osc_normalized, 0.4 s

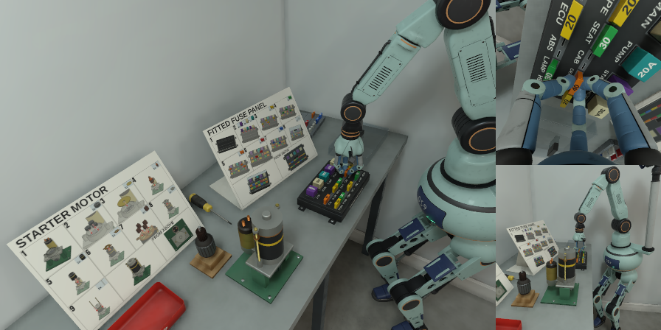R 291 -130 58, -1 -2 -100, 68 -73 1, 0, tips 0 -12 145, 5 4 145, -4 4 145. Base. Camera 687 688 774, -5 -80 -60, -99 14 -10

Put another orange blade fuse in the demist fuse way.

[0.000, 0.000, 0.010, 0.000, 0.000, 0.000, 0.77, 0.000, -0.241, 0.152, 0.301, 0.172, 0.274, -0.300, 0.171, 0.271, 0.000, 0.000, 0.000]
